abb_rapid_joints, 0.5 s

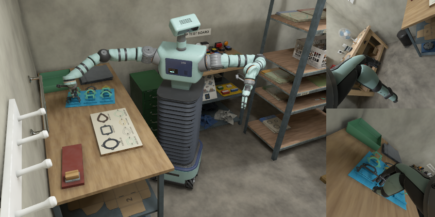R joints 80 83 -102 48 -126 120 -77, 386 -681 118, 1 -7 -100, -96 -28 1, 12, tips 12 27 104, 17 51 105, 3 51 105. L joints -50 75 66 131 106 -74 39, 322 458 224, 0 0 -100, -100 0 0, 81, tips 13 10 103, 18 -89 104, 3 -89 105. Torso joints 214. Base. Camera 1857 388 1126, -81 -23 -54, -28 96 1
T_ROB_R: MoveAbsJ [79.8,82.6,-101.6,48.3,-125.7,119.8,-76.7], vmax, fine, tool0;
T_ROB_R: g_MoveTo 12.0;
T_ROB_R: Set_thumb [12.4,26.8,104.3];
T_ROB_R: Set_index [17.4,51.4,105.3];
T_ROB_R: Set_middle [3.4,51.4,104.9];
T_ROB_L: MoveAbsJ [-49.7,74.9,65.9,130.8,106.0,-74.4,39.2], vmax, fine, tool0;
T_ROB_L: g_MoveTo 80.6;
T_ROB_L: Set_thumb [12.7,10.3,103.3];
T_ROB_L: Set_index [17.8,-89.0,104.3];
T_ROB_L: Set_middle [3.4,-89.5,105.3];
Set_torso [213.6];
Set_base [0.0,0.0,0.0];

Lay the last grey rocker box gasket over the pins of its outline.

T_ROB_R: MoveAbsJ [73.0,82.8,-103.4,44.3,-124.6,111.9,-86.7], vmax, fine, tool0;
T_ROB_R: Set_thumb [12.4,27.2,104.3];
T_ROB_R: Set_index [17.3,51.2,105.2];
T_ROB_L: MoveAbsJ [-49.7,75.0,65.9,130.7,106.0,-74.4,39.2], vmax, fine, tool0;
Set_base [-0.1,-0.1,0.0];
